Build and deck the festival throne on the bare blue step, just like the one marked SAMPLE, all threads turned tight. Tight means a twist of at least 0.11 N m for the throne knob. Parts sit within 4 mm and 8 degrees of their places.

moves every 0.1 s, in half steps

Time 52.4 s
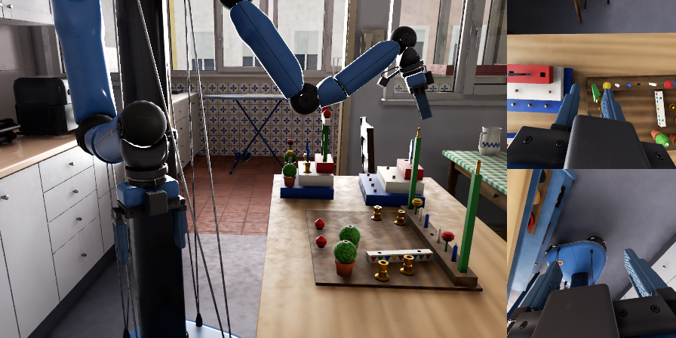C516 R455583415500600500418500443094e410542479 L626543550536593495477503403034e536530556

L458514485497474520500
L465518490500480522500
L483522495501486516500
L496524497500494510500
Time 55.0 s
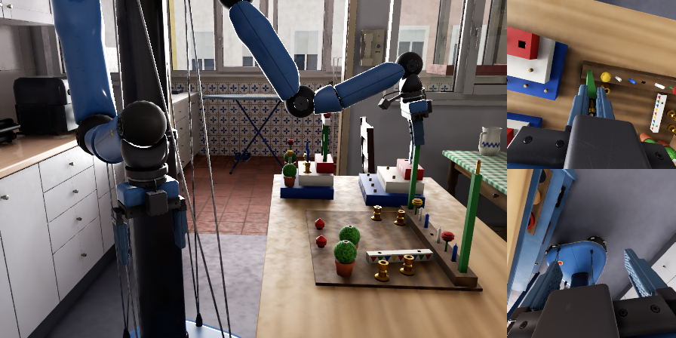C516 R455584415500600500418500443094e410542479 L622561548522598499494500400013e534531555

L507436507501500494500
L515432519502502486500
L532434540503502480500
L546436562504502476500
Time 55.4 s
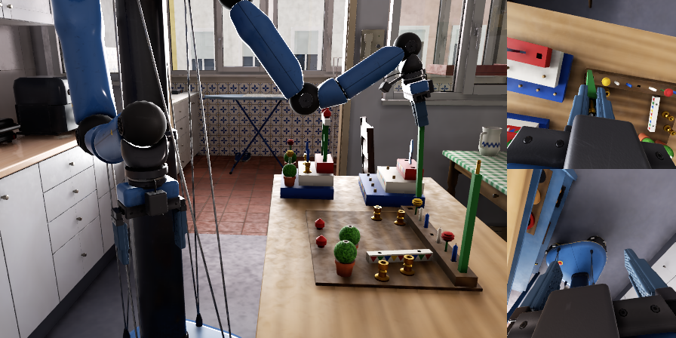C516 R455584415500600500418500443094e410542479 L626547552531595500493502400013e538529556

L549444581504504476500
L548454589503504480500
L544460592502502486500
L535466595503502492500
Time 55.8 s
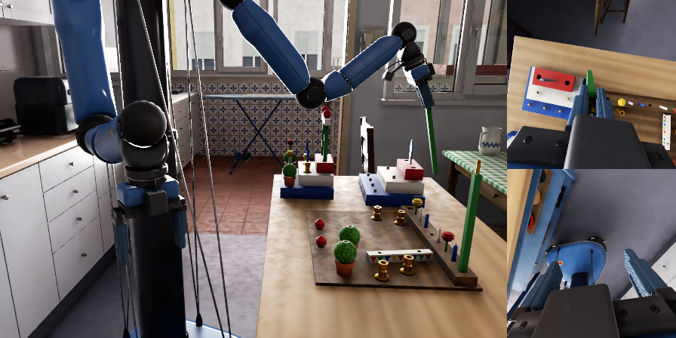C516 R455583415500600500418500443094e410542479 L637536571544590501491505401013e543525564

L528470598502502500500
L522474601501502508500
L514478602498504514500
L505482602497504520500
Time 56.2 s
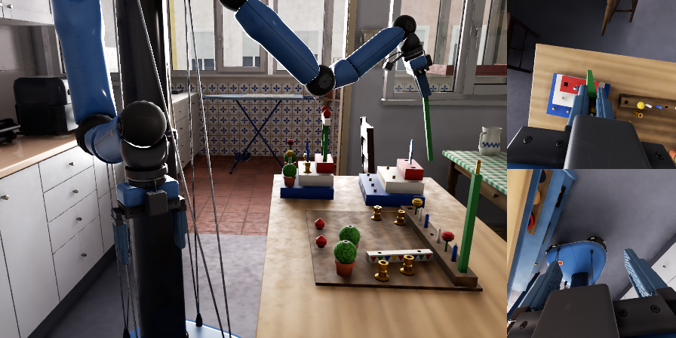C516 R455584415500600500418500443094e410542479 L641531591541591501489506401013e551515576

L498490599498502524500
L491498590498502524500
L490510559497502518500
L493518529498500510500
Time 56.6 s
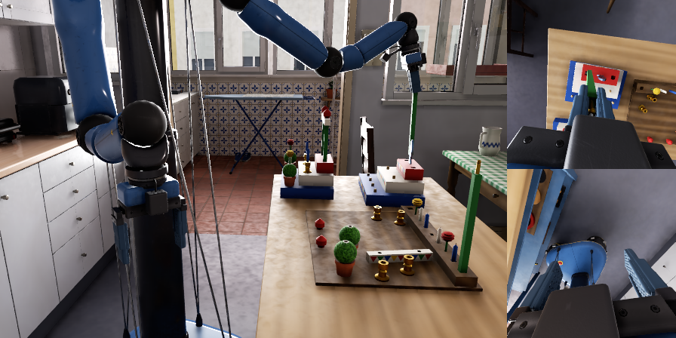C516 R455583415500600500418500443094e410542479 L641530612523597497486500401013e558503587

L496514510
hold
hold
hold
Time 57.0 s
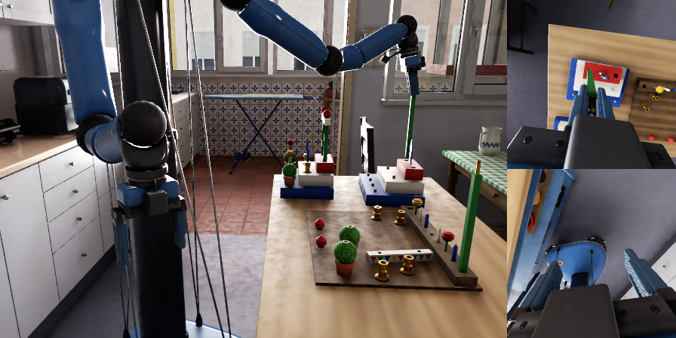C516 R455584415500600500418500443094e410542479 L640532613522597497486500401013e558502587

L500506500
L502514500
L502518500
L500516500
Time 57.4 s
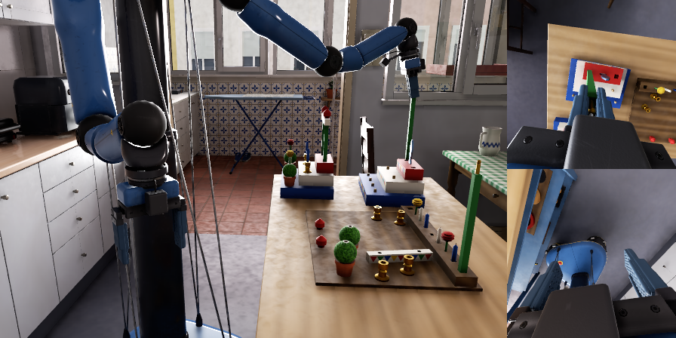C516 R455583415500600500418500443094e410542479 L640534614522598497486500401013e557503587

hold
L500502500
hold
L500500500500502500500
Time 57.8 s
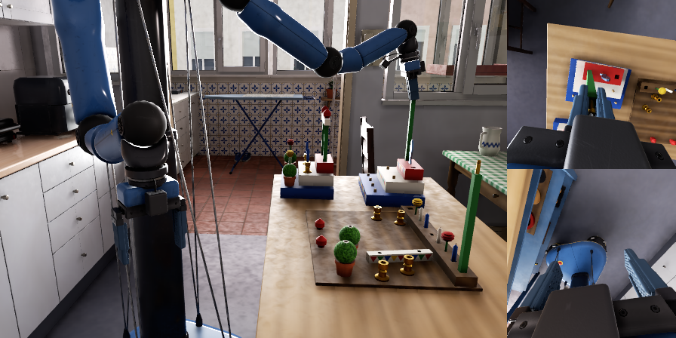C516 R455583415500600500418500443094e410542479 L640536614522598497486500401013e557503587

hold
hold
L500518500
L500536500
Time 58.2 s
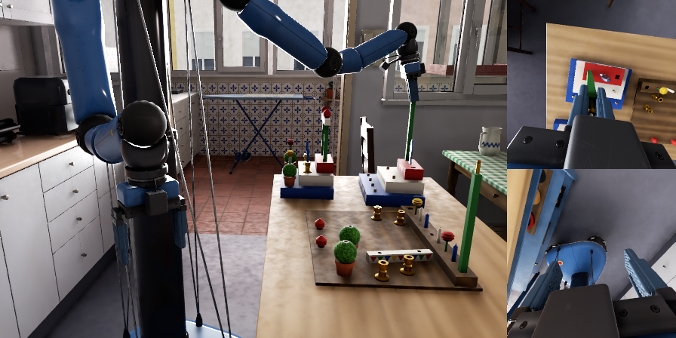C516 R455583415500600500418500443094e410542479 L641539614522598497486500401013e557504587

L500544500
L500542500
L500524500502500500500
hold
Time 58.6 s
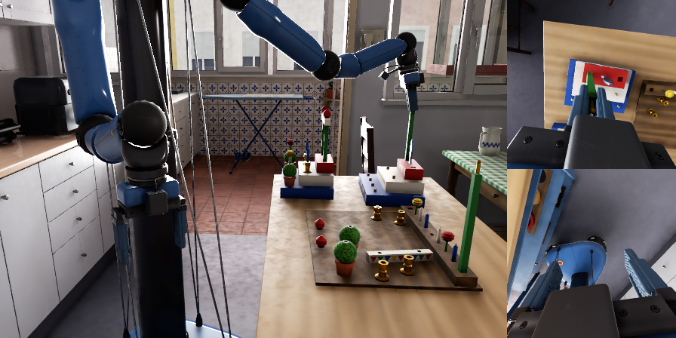C516 R455583415500600500418500443094e410542479 L641546613522598497485500401013e556506586

L498500500
hold
hold
hold
L500516500
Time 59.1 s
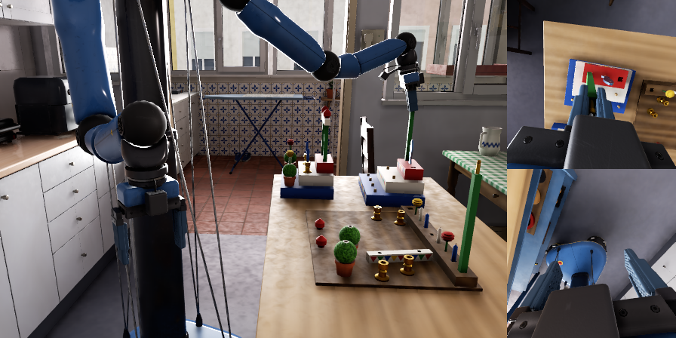C516 R455583415500600500418500443094e410542479 L641546613522598497486501401013e555506586

L500534500
L500538500
L500536500
L500538500
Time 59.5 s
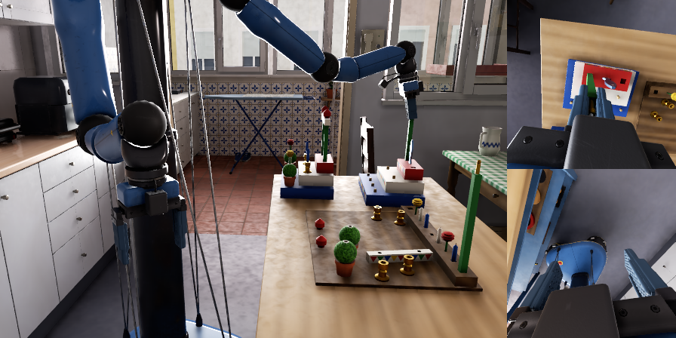C516 R455583415500600500418500443094e410542479 L641553613521598497486501401013e554508586

L500538500
L500536500
L498534500
L498522500
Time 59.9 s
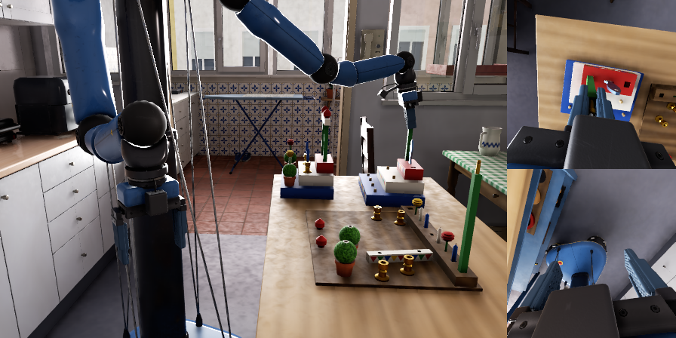C516 R455583415500600500418500443094e410542479 L641562613521598497486501401013e554509585

hold
hold
L500500502500500500517
hold
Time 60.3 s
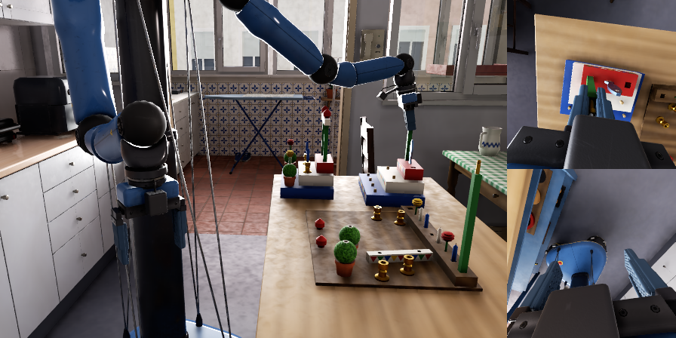C516 R455584415500600500418500443094e410542479 L641563613522598497486500401013e554509585

hold
hold
L500500500
hold
hold
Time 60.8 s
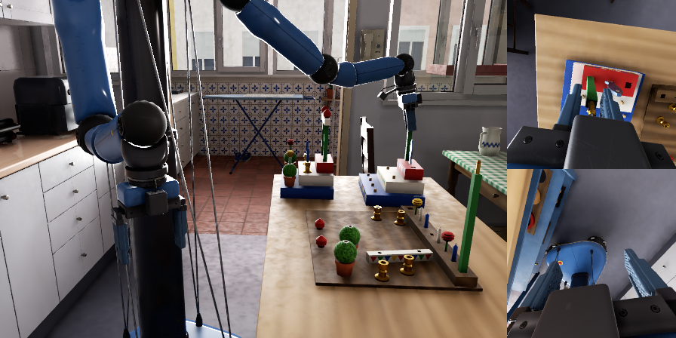C516 R455583415500600500418500443094e410542479 L641563614522598497486501401030e554509585

hold
hold
L494472501
L488444502
L484428499
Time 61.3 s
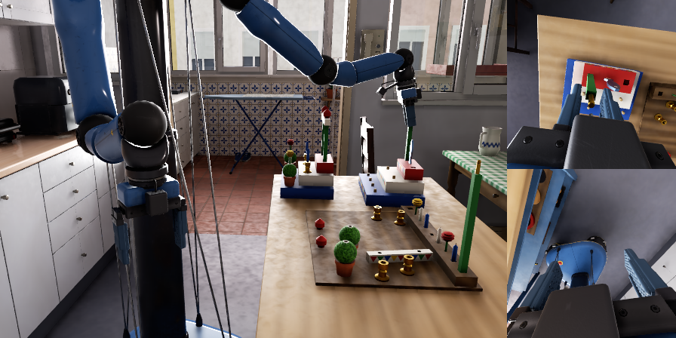C516 R455583415500600500418500443094e410542479 L640559614522598498486501401030e553510585

L483426493500498500504
L487440469
L492458440
L496472414
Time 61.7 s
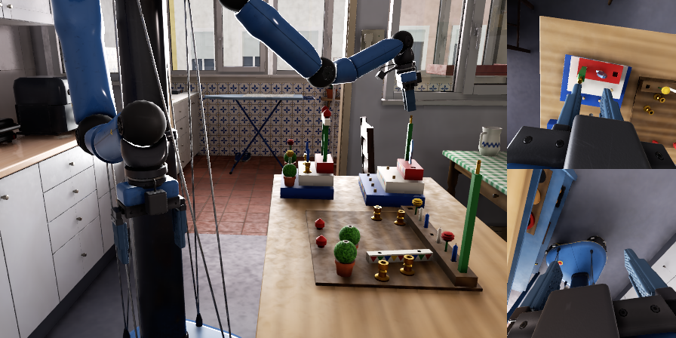C516 R455583415500600500418500443094e410542479 L636544607522598498486501401033e552512582

L496478398500498500500
L495484394
L493488393
L491492393498500498500
